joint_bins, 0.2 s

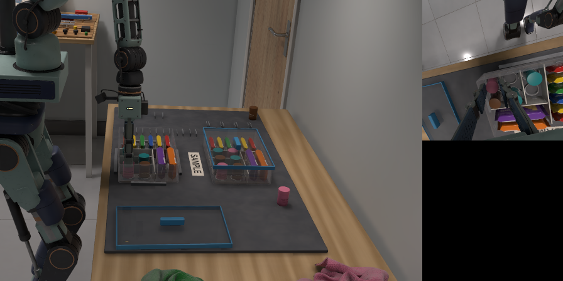R joints 24 34 -15 133 7 8 -44, 304 -249 75, 1 -16 -99, -2 99 -16, 33. Torso joints 406. Base. Camera 298 -1783 822, 14 90 -41, 99 -12 8

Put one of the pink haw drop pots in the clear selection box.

128 128 128 128 128 128 128 84 128 128 128 128
